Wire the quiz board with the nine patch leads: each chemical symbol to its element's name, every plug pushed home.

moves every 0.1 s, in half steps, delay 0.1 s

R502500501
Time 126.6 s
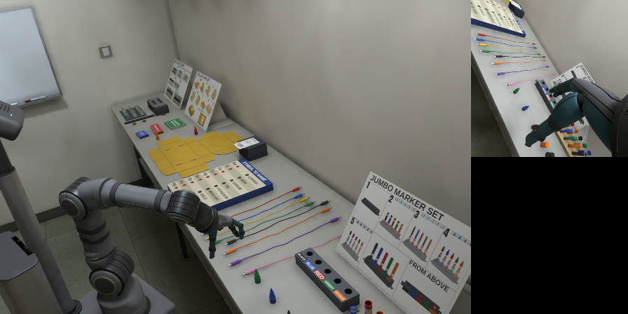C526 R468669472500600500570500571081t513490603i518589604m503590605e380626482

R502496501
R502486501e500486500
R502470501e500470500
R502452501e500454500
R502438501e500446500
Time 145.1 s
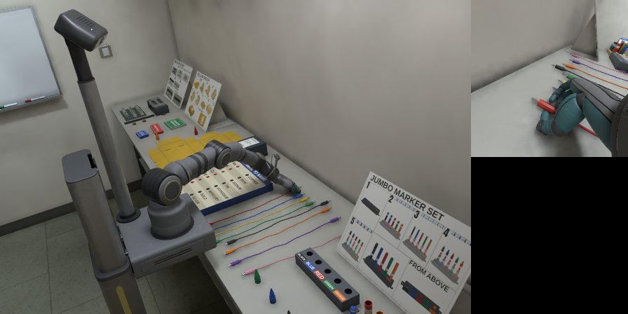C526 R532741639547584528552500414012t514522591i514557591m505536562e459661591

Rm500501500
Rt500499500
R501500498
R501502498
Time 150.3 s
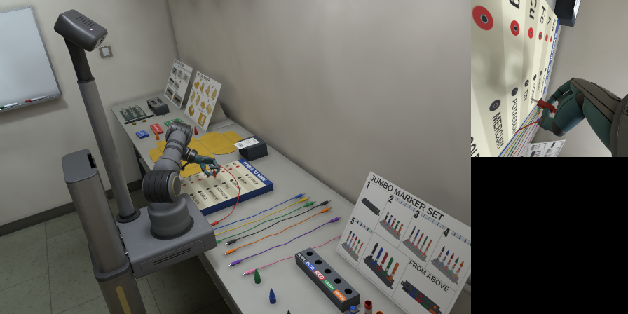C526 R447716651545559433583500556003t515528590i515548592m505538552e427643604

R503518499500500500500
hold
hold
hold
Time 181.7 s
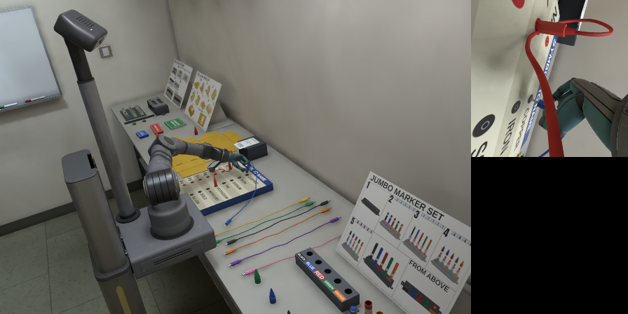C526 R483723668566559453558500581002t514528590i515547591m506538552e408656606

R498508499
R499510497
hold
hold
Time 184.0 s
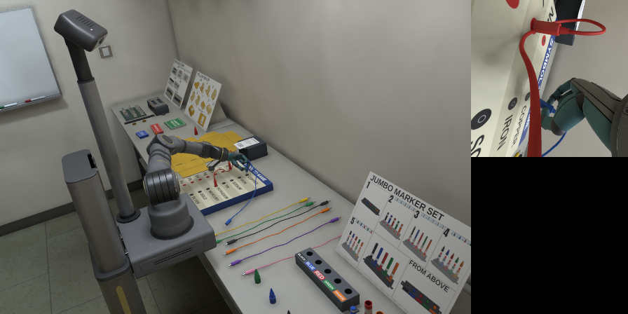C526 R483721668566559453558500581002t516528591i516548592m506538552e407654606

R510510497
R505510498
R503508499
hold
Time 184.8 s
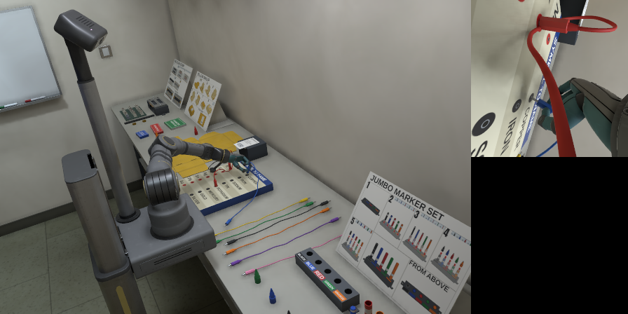C526 R484723668566559453558500581002t515528590i515548592m506538552e408656606

Rt502510495i502490495
Rt502508496i502492496
Rt501507497i501493497
Rt501507497
R500502500500498500500t501510496i501491495m500500501
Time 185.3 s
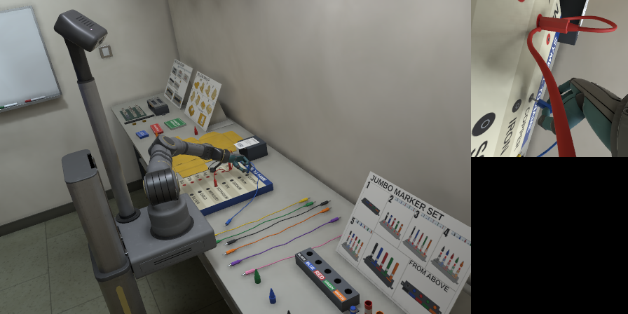C526 R484723668566559453558500581002t515528590i516548592m506538552e408656606

R490500503501492503500t502509496
R481500505504486506500t502508496i502492495
R481506503505480509500t502510495i502491494
R489512500506478511500t502512494i502489493
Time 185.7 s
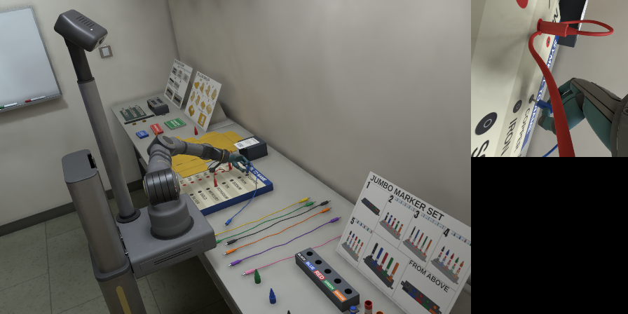C526 R483723669567560456555500583002t515528590i515548592m505538553e407655606

R494516498t502513493i503487492
R497520497502488505500t502515492i503485491
R496518499501482503500t502516491i502483489
R498514499499472502500t503517491
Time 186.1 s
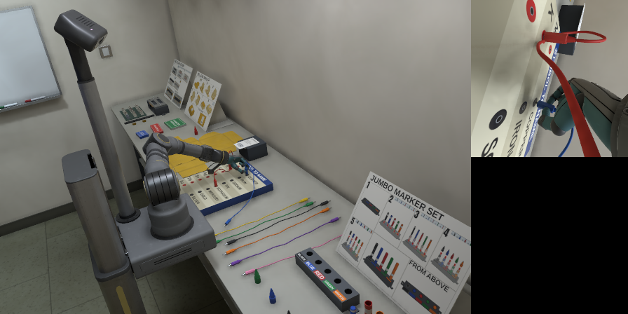C526 R481725669568564464547500588002t515528590i515548592m505538553e404652605

R497514497499470502500
R496516494499474502500i504483488
R499518493499488502500
R500518494499502502500
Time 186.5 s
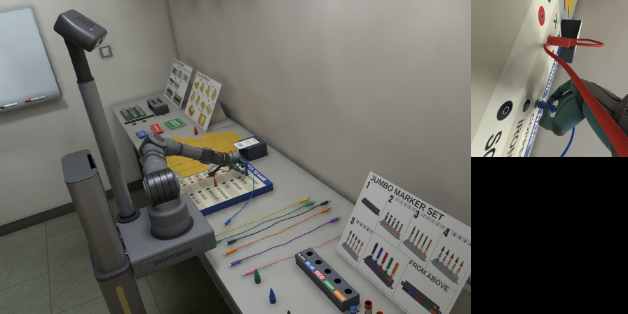C526 R481726669572564473535500594002t514529590i515548592m505538553e400652604

R504518495499520502500t503516491
R505516498500532500500
R504512500500540500500
R503506499500542500500
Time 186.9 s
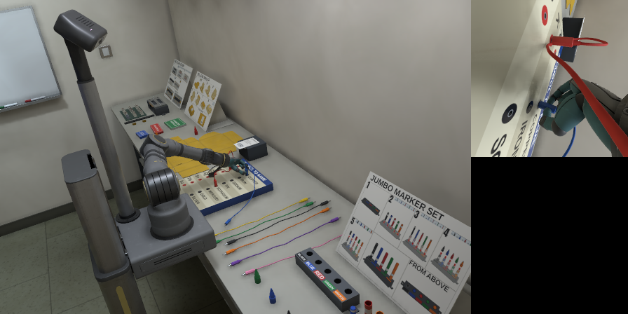C526 R481727669570564469540500592002t513529590i515549592m505538553e402653605

R501506498499538502500
R499506497499530502500
hold
hold
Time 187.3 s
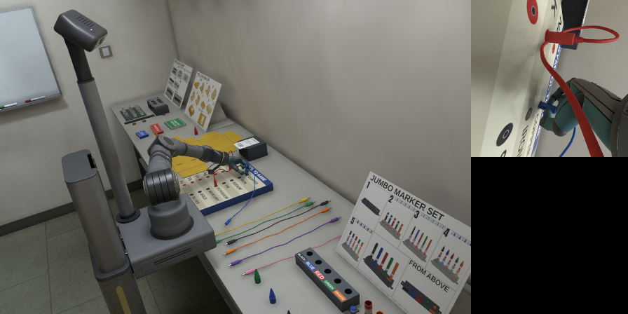C526 R481727669563564456558499581002t513529590i515548592m505538553e408656606

hold
hold
hold
R500504496t504513493i503487492
R500500496t501505498i501495498
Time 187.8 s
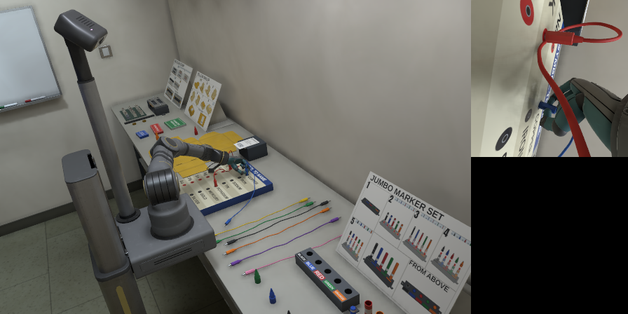C526 R481727669561564454561499579002t513529590i515548592m505538553e409657606

Rt500499500i500501500
R499498497t500498500i500501500
R496484500t500497500i500502500
R491466505t500497500i500502500
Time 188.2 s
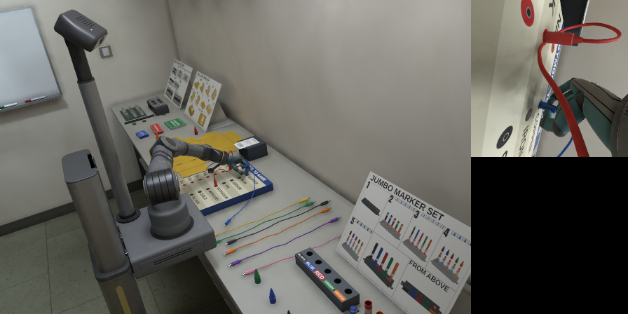C526 R481727669561564453561500579004t513527590i515551592m505538553e409657606

R479444515t500494501i499506499m500500501
R469424524t501495501i499507499m500499505
R459402531t501497500i499505499m500500505
R458382530t501499500i500502500m500500505
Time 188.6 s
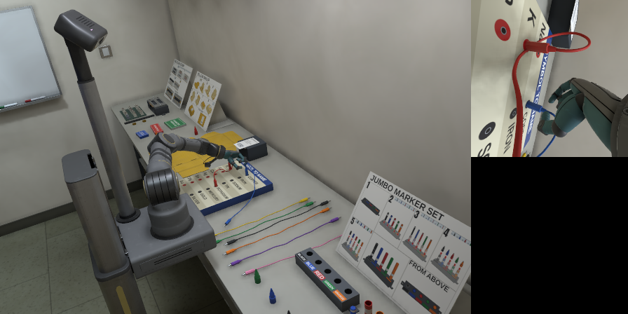C526 R477719672561564453561500579012t513522591i514557591m505537556e408653606

R468360522497500507500m500500505
R481348505493498517500t501500500
R490358472483496532500
R493382437473492545500m500500501
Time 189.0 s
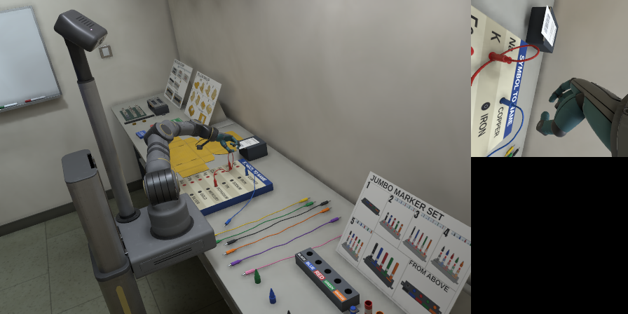C526 R472697675558567453560504580013t514522591i514558592m505537561e408642604

R489422403459482559500
R488458379448472570500
R483482366443460578500
R481494359445450584500e566418432
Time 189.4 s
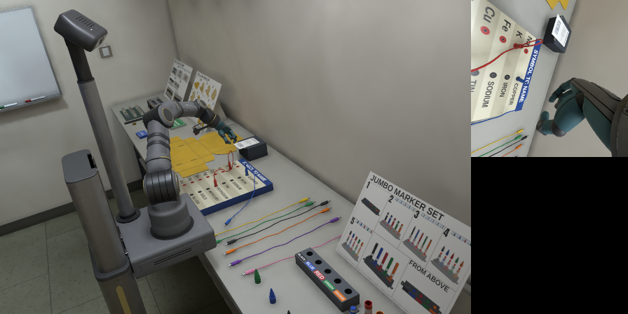C526 R470685660541570442546539580013t514522590i514558592m505537562e413622596

R481506359451440586500e565434434
R480520363458434589500e566450442
R482540368468430591500e568470454
R483556375475428594500
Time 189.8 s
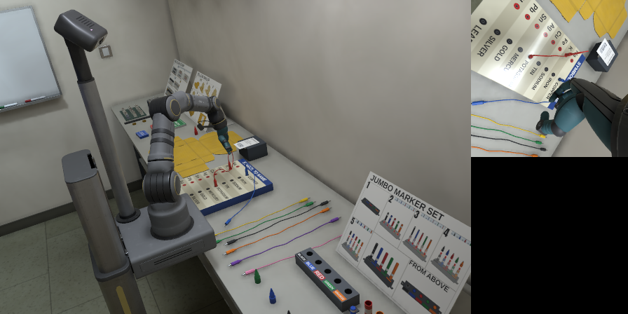C526 R466687638529570435495569572013t514522590i514558592m505537562e424610585

R486574378487432598500
R487588381497438600500
R491600389509448601500
R493610398519460598500
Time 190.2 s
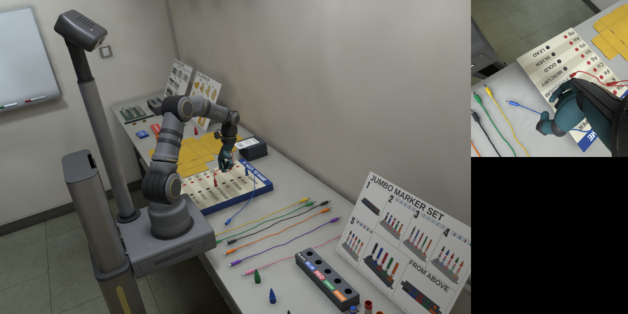C526 R464698619515576437437556553013t514522590i514558592m505537562e435609580

R495612416524474590500
R498610435526486575500
R499600454521496556500
R499590470515500538500
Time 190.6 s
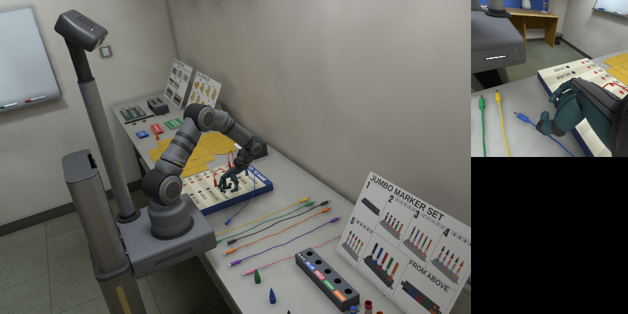C526 R462716607486584448413514546013t514522590i514558592m505537562e452619580

R499574480508502523500
R500558489
R500536494
hold
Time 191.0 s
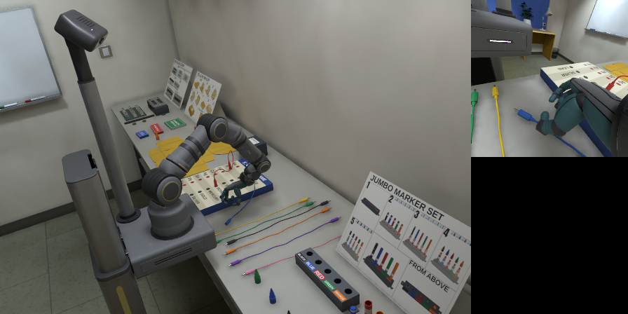C526 R461728604474584452412500547013t514522590i514558592m505537562e461630581

R501508498
hold
hold
hold
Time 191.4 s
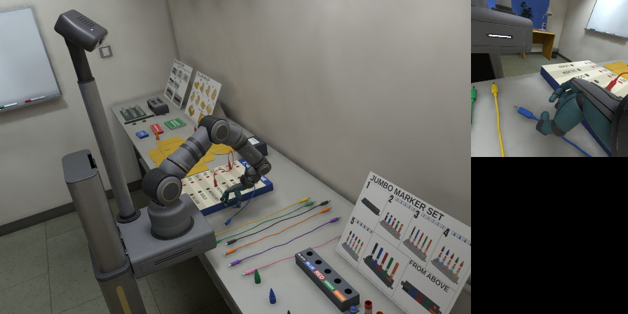C526 R461729604474584452412500547013t514522590i514558592m505537562e462632581

hold
R496506488500502500500
R491516475500504500500e501496498
R485528462500506500500e504498495
R484538455500508500500e507502494
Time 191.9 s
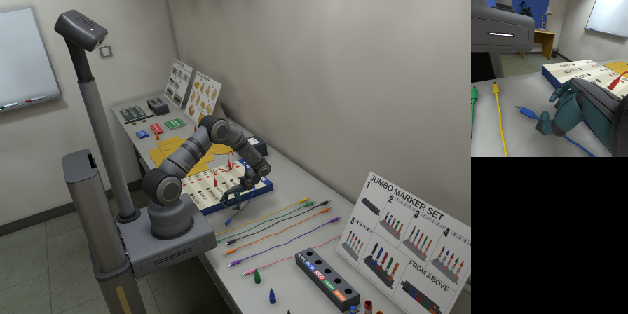C526 R460731602474584452412500548013t514522590i514558592m505537562e462632581

R486542460
R490542466500506500500
R494536478
R494530487
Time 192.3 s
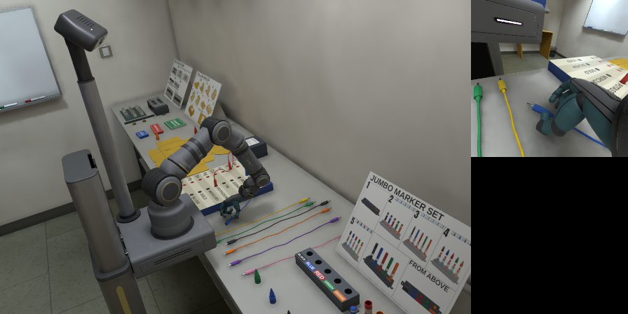C526 R458737596472584453414500551013t514522590i514558592m505537562e463633580

hold
R499510497
R501504498
hold
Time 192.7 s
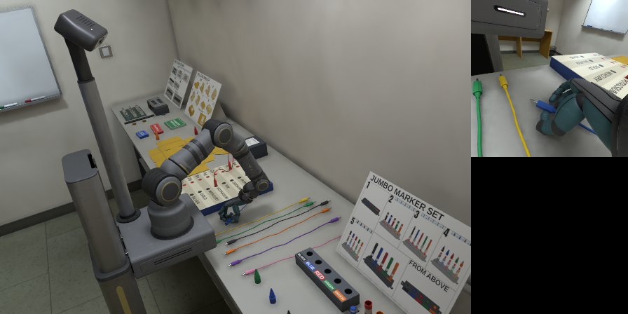C526 R457740595472584453415500552013t514522590i514558592m505537562e464635580

hold
hold
Rt500501500i500498500m500500501
Rt500505500i500495500
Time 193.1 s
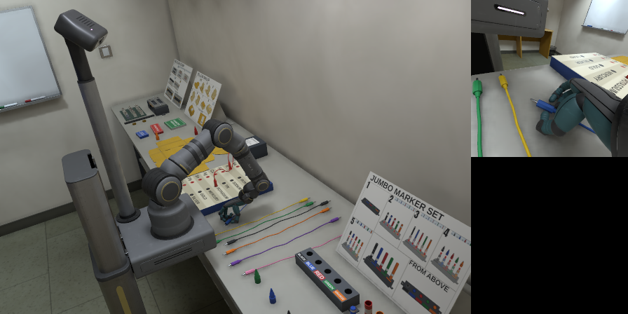C526 R458741595472584453415500552013t514522590i514558592m505537562e464636580

hold
Ri500495500
Ri501495500
Ri500495500
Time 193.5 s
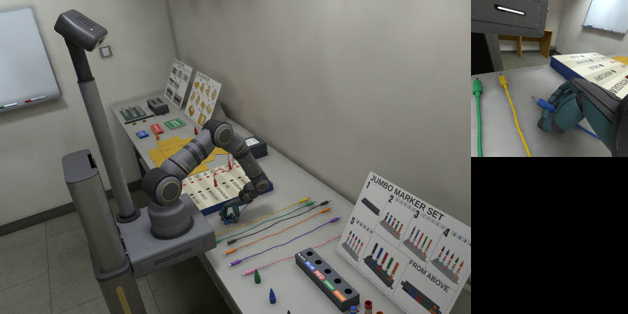C526 R458741595472584453415500552006t514526591i515552592m506537563e464636580

Rt500502500i500495500
Rt500500499i500498499m500500499
Rt501504498i501496497m500500497
Rt501507496i502493495
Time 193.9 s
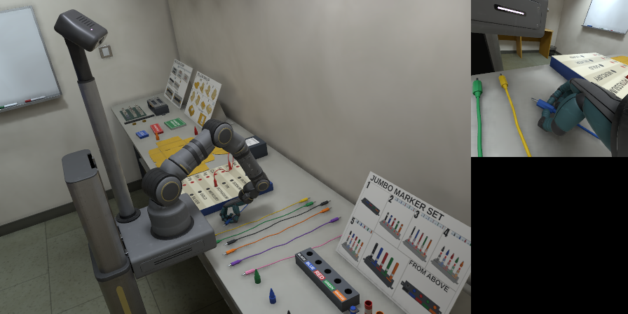C526 R458741595472584453415500552004t514526591i515549592m506537562e464636580

Rm500500497
Rt501509496i501492496m500500497
Rt501508497
Rm500500497
